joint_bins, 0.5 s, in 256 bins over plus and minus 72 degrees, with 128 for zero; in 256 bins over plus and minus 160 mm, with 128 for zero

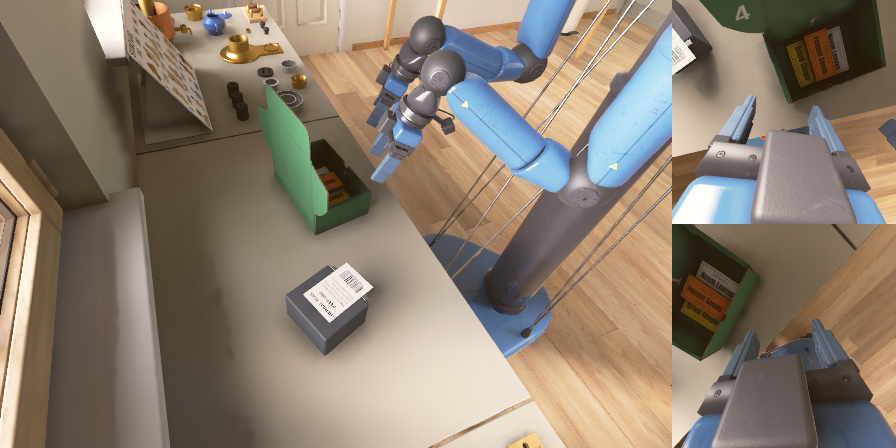R joints -19 -10 124 -12 -95 31, 425 -144 160, 36 -10 -93, -26 -97 0, 76. L joints -25 -5 124 -9 -99 22, 438 89 187, 38 0 -93, 0 -100 0, 76. Torso joints 722. Base. Camera 546 708 710, -3 -64 -76, -100 -1 5

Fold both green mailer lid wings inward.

127 128 128 128 128 129 206 128 128 128 128 128 128 206 128 161 20 156
